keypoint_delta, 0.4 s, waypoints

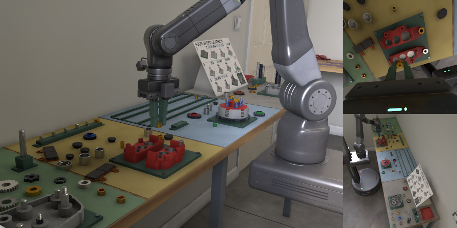R -27 307 995, 0 100 -1, 73 0 68, 19. Base. Camera 1283, 1 27 96, 100 -3 0

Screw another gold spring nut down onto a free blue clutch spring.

R549500579525500509479500495 B500500500
